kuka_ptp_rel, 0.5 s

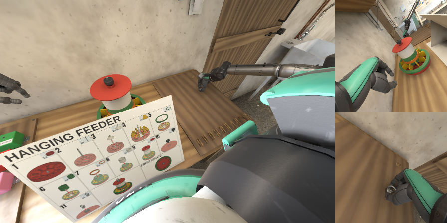R joints 91 89 -116 94 60 -30 42, 450 -529 28, 0 0 -100, 96 -28 0, 8, tips 15 30 124, 15 63 126, 7 43 73, -10 41 66, -21 39 59. L joints 79 54 -68 69 131 -75 -71, 556 231 238, 6 -33 -94, -17 93 -33, 6, tips 15 -32 125, 16 -62 126, 6 -44 74, -10 -40 66, -21 -39 60. Torso joints 320. Base. Head -31 50. Camera 88 -40 518, 50 -33 -80, -52 -85 3

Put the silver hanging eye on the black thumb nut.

R: PTP_REL {A1 0.35, A2 0.80, A3 0.68, A4 0.17, A5 2.94, A6 0.23, A7 -4.66}
R: GRIP(0.0)
R: SET_thumb({thumb_x 1.2, thumb_y 12.9, thumb_z -4.0})
R: SET_index({index_x 1.5, index_y -12.5, index_z -5.1})
R: SET_middle({middle_x 0.1, middle_y 0.1, middle_z -4.0})
R: SET_ring({ring_x 0.0, ring_y 0.0, ring_z -3.1})
R: SET_little({little_x 0.7, little_y 0.2, little_z -2.2})
L: PTP_REL {A1 -0.03, A2 0.13, A3 0.03, A4 0.18, A5 0.03, A6 0.04, A7 0.02}
L: GRIP(5.7)
